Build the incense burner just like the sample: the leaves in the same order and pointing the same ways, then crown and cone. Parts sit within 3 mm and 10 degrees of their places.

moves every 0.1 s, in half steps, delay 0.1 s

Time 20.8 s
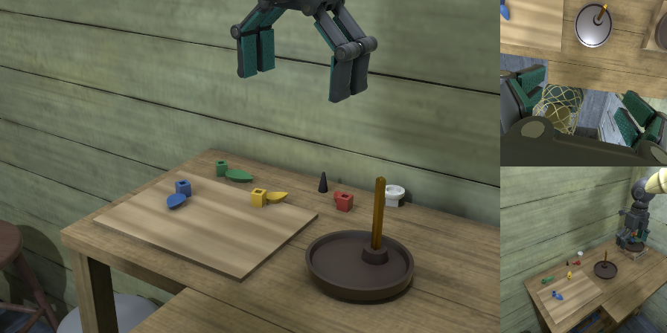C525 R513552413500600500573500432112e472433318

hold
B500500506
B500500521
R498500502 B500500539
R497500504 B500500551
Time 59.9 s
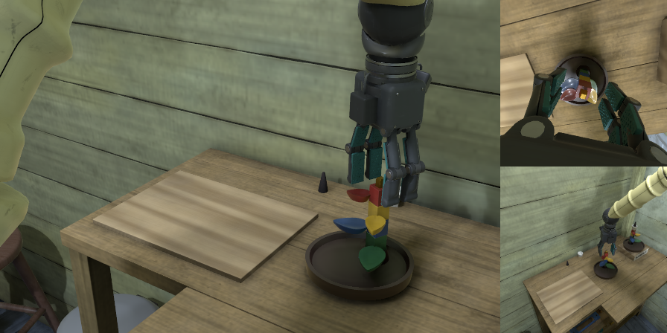C525 R544596443500600500544500410066e498457367

hold
R498500500
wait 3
R500476500
R501454506502498500500
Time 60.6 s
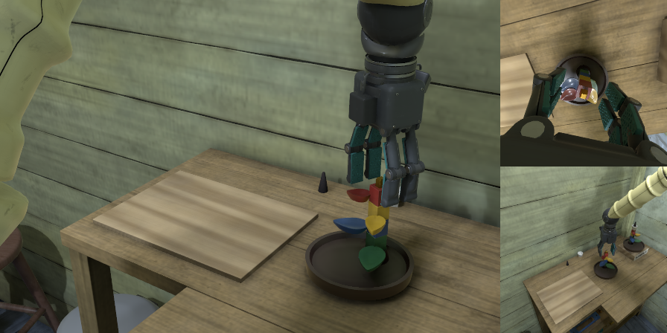C525 R543596443500600500544500410065e498457367

R508440531506490497500
R518444562507480493500
R525474588509474491500
R526510600509474491500
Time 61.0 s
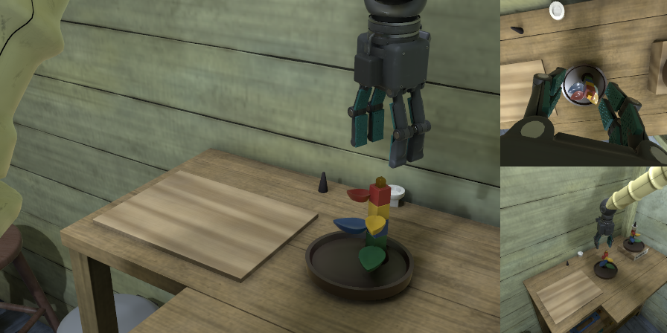C525 R546584452503600504553502415065e496455365

R526542596509474491500
R523564588509474491500
R521578576511474491500
R518586566511474489500
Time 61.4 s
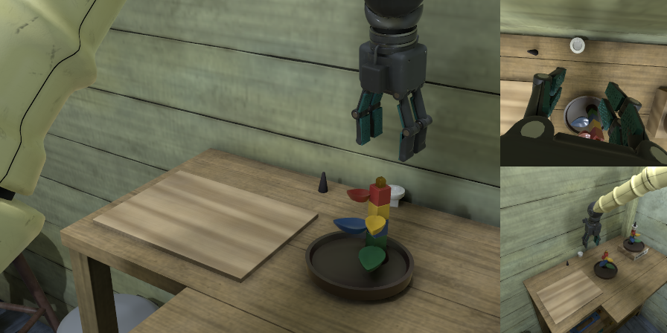C525 R552594472508599511569502427065e502466376

R515590555511476489500e527564543
R512586545509478489500e525560537
R508568529507484491500
R502548516505490493500
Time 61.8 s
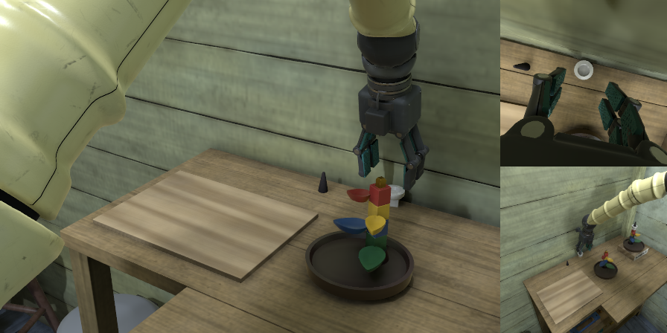C525 R556612483513597518580501440065e508480386

R499524506
hold
hold
hold
R503514506
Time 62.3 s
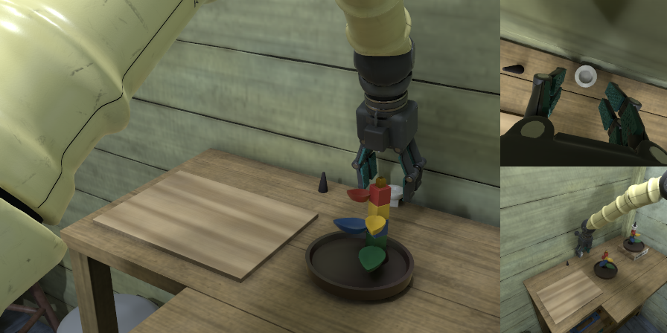C525 R556617484514597520582500443065e509484389

R505526509
R505532509
R505526507
R500514502
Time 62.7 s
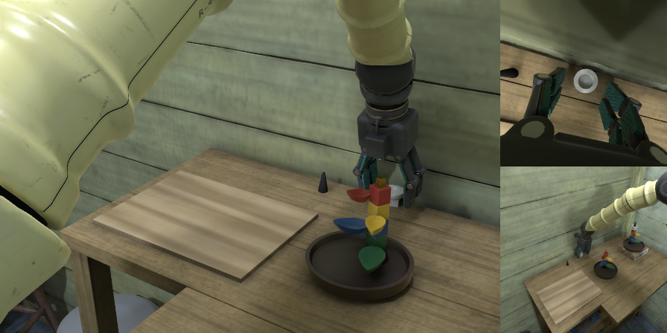C525 R557622486514597520582500443065e510488391

hold
hold
hold
R500500500500500500462
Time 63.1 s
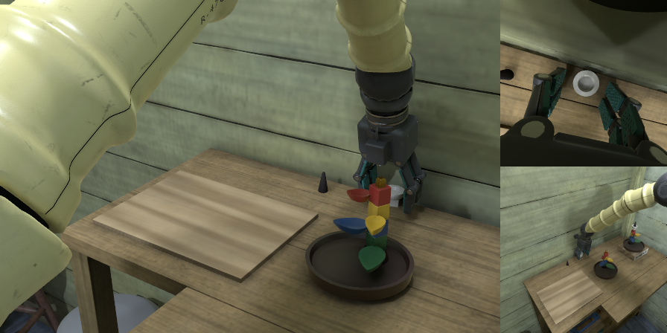C525 R557624486514597520582500443065e510489392

hold
hold
hold
hold
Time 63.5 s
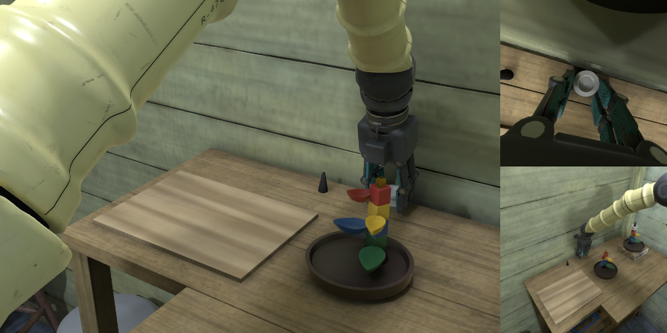C525 R557624486514597520582500443036e510489392

hold
R500494500500500500491
R498476496
R493454489500498500500
R487428473500486500500
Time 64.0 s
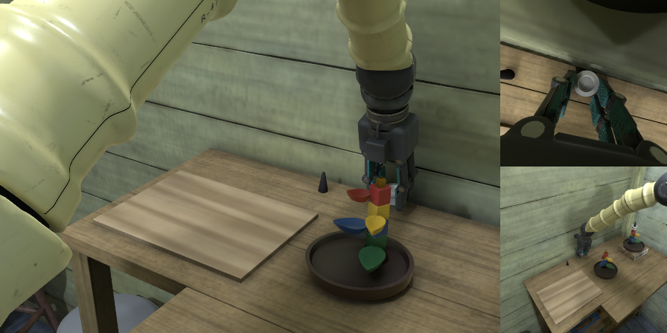C525 R557622486514597520582500443035e510488391

R485410458498474500500
R485406443496466502500
R484412435496462502500
R483418428498460502500
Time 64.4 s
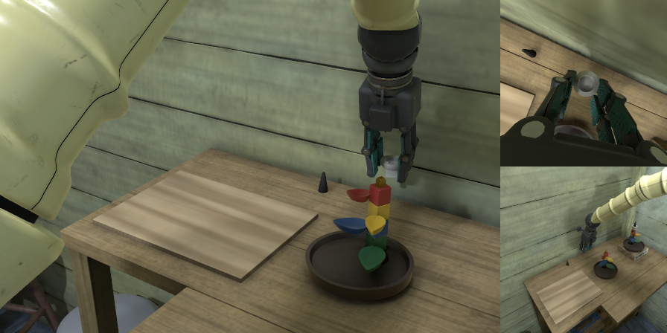C525 R554604478511597522590500457035e512475377

R482420422498460500500
R484426417498462500500e538456386
R483432413498462502500
R481446408500462502500
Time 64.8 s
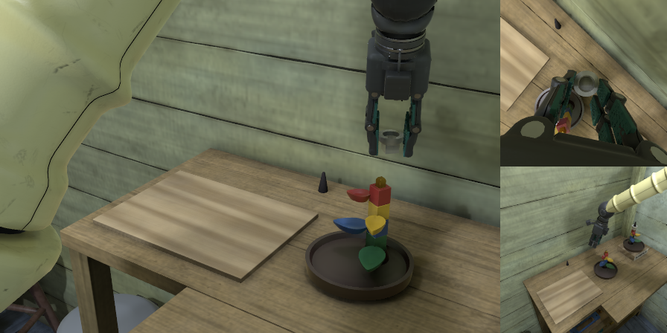C525 R550587461504597524599499485035e518462353

R478460406500462500500
R480476422500470500500
R485490441498478500500
R492500469498488500500
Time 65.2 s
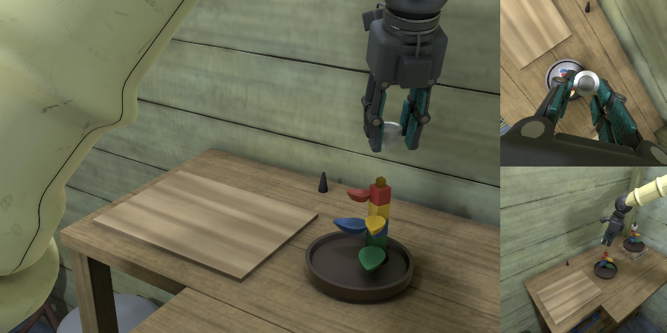C525 R545578443498597525599499511035e525457329

hold
hold
hold
R500520502500500502500
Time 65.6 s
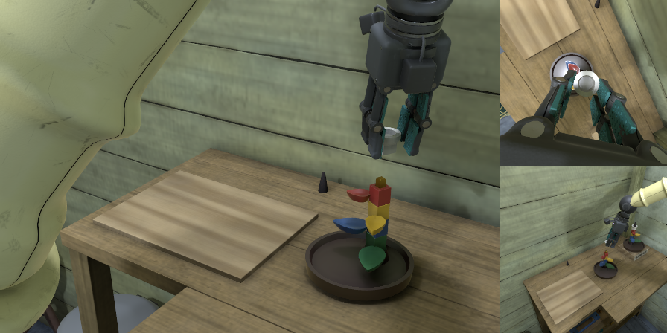C525 R544578439496597524599500516035e526457325

R499540504
R499544504500498502500
R498532502
R498518498
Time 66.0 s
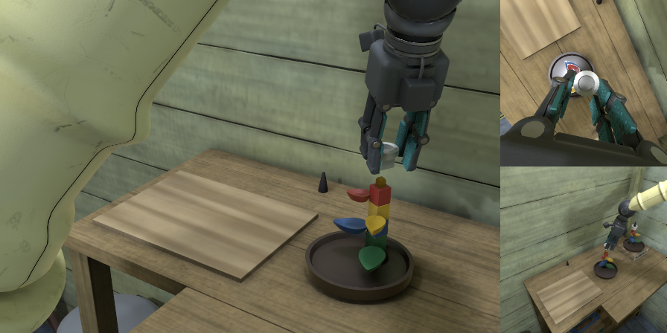C525 R544585439495597524599501517035e528460328

R498512498
R500512500
R500514500
R498514500
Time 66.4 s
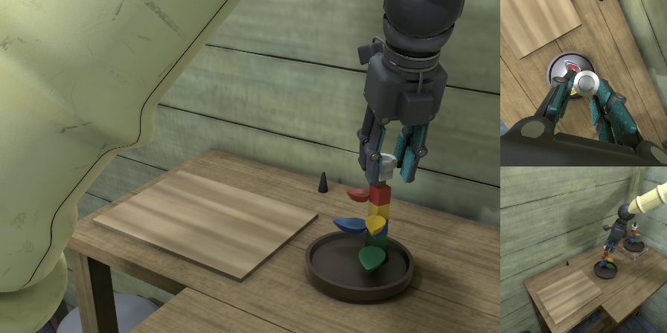C525 R544588439495597524599501517035e529461330

R500514500
R500508502
hold
hold
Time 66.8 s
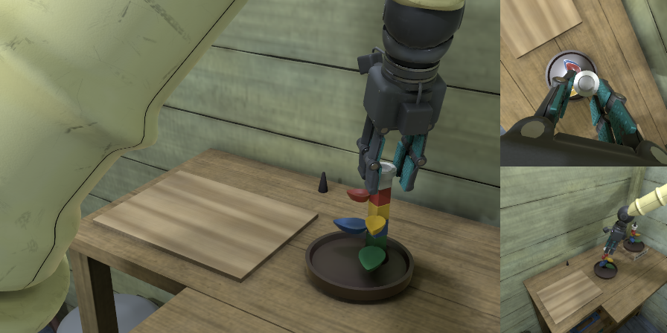C525 R544591439495597524599501517035e530462331

R500500500500500500519
hold
hold
hold
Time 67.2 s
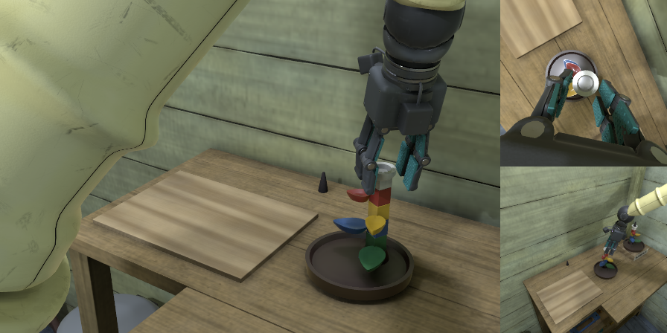C525 R544591439494597524598501517054e530462331

hold
hold
hold
R498500500
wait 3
R498480502500502500500
R497462508500504500500
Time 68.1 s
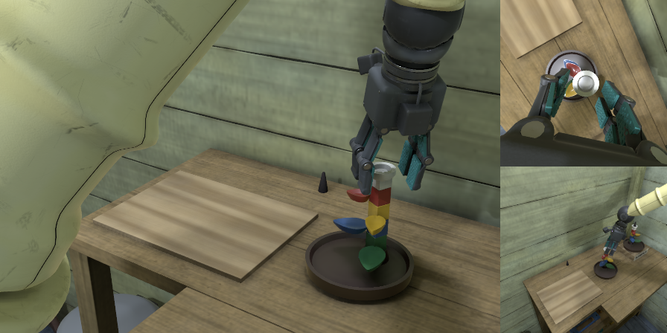C525 R544591439495597524599501517054e530462331

R490448529498512500500e475482513
R485450556494522501500e459482545
R480474581492528501500
R475500594494528503500
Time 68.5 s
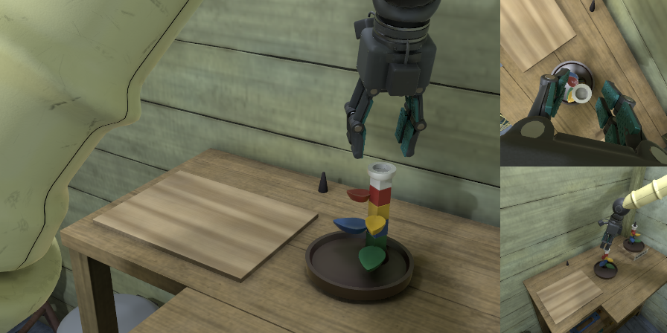C525 R542581448497597522600502505054e524458334

R475520594494528503500
R477532589496530500500
R476542588496530499500
R476546586496528499500
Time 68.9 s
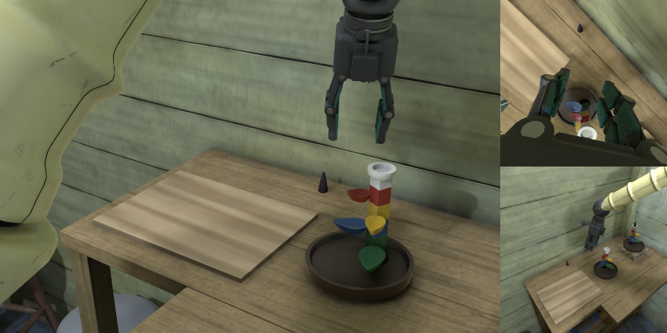C525 R537585468500598518598503483054e514461357

R478550583496528500500
R482554581498528500500
R482558581498528498500
R481560575498528498500
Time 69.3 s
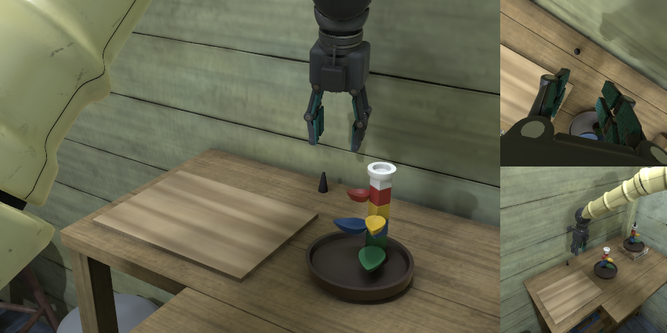C525 R533597486503599514593502462054e504471380

R482562565498528498500
R488562552500524498500
R496552531500518498500
R498538514502510498500
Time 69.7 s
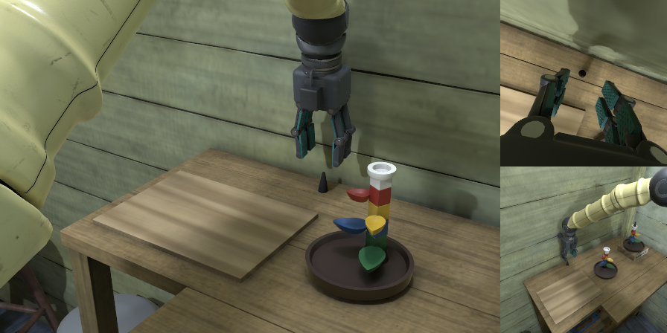C525 R530610499506599510584501446054e496484397

R500518504502504498500
hold
hold
hold
hold
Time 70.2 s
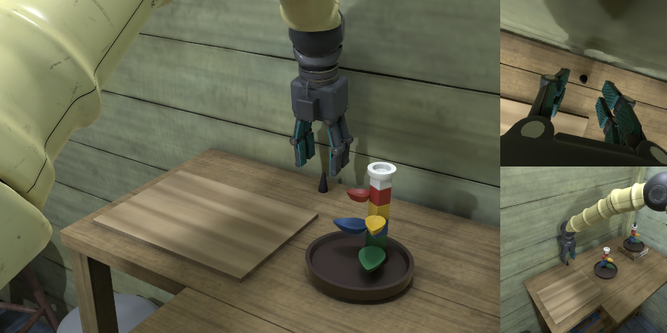C525 R530614501507599511582500443054e494488400

R500516502
R503532506
R503540506
R503538506
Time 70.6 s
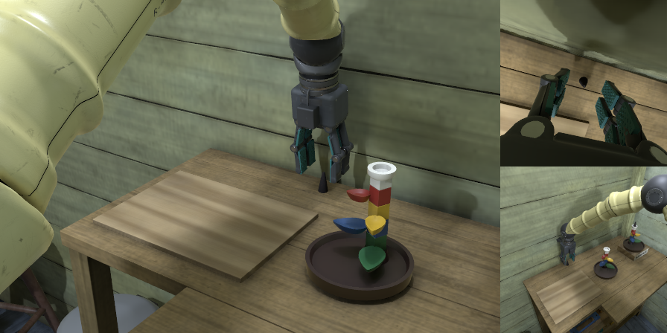C525 R530618501507599511582500443054e495490402

R500532502
R500524502
hold
R500504500
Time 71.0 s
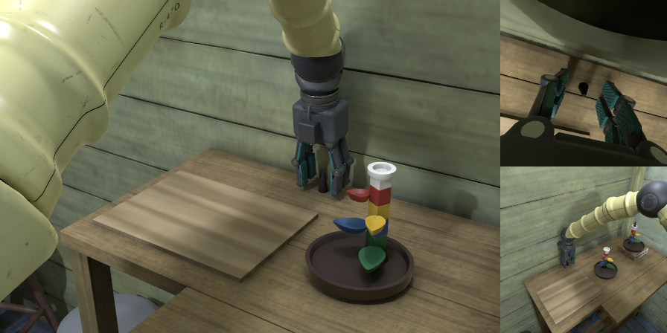C525 R531625502507599510582500443054e496495404

hold
hold
R498500500500500500460
R498498500500500500460
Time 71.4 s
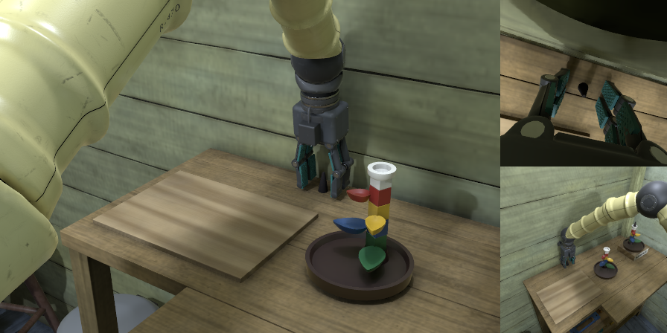C525 R531625502508599511582500443054e496495404

R500498500500500500460e508500497
R500498500500500500469
hold
R500500500
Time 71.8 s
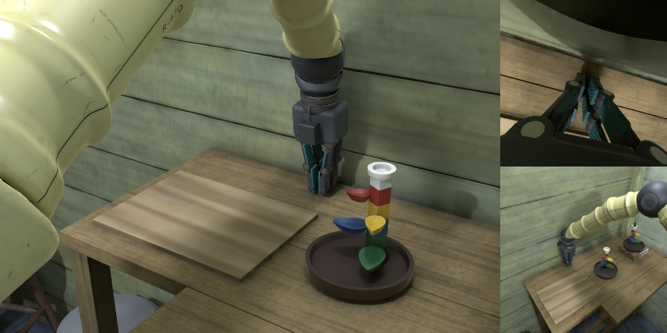C525 R531624502507599511582500443008e497495404

R498488498
R495468493
R496442480
R498420464
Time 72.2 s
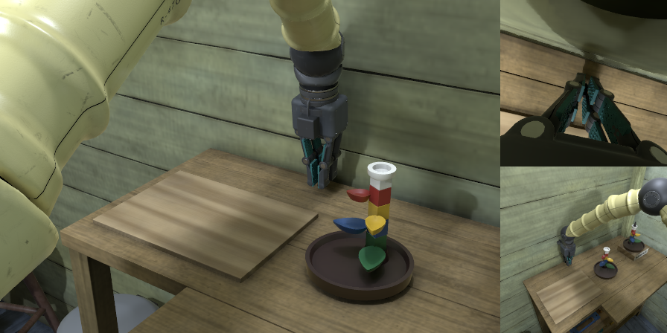C525 R530620501507599511582500443008e496493403

R504412447
R512416432
R519424423
R522430419
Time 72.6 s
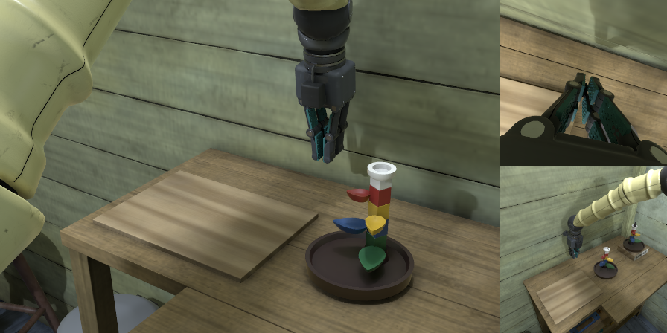C525 R531602489508599511582500443008e495477391

R524432416
R524434414
R526438412
R527442410
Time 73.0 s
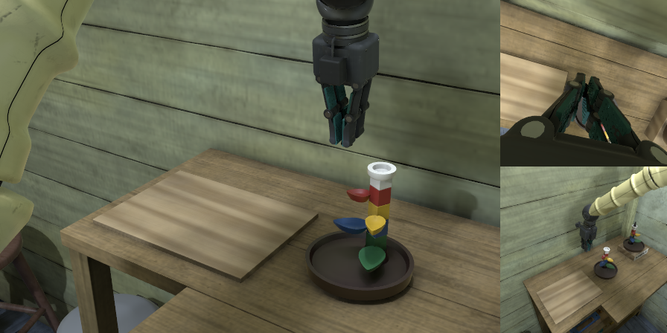C525 R536588470508599512582500443008e496462375

R527450406e514454414
R524460402e514458414
R523474411
R518488431
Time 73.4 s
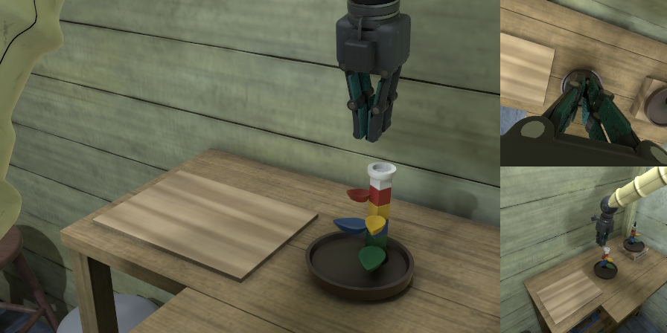C525 R541578450507599512582501443008e498451356

R509498459
R504502483
hold
hold
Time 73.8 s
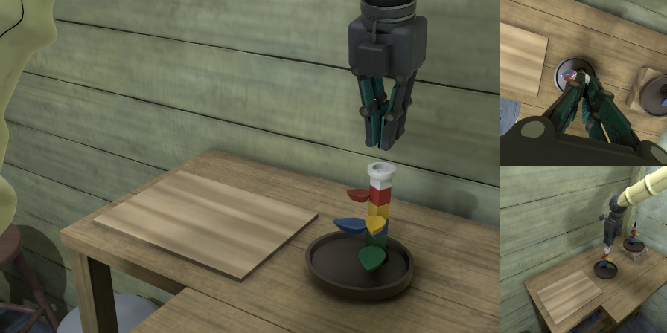C525 R543577442507599511582500443008e499448348

hold
R498516500
R496530502
R496532502
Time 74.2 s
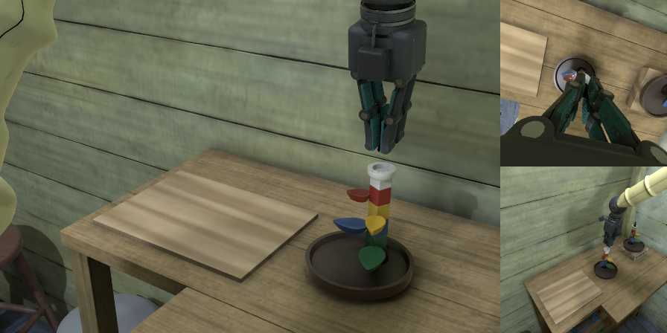C525 R543579442507599511582500443008e500448349

R498522500
R500512498
R500508500
R498508500
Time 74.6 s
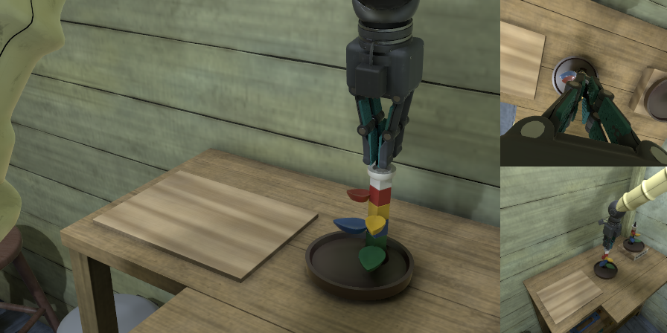C525 R543584442507599511582500443008e500450351

R498508500
R500508500
R500510500
hold
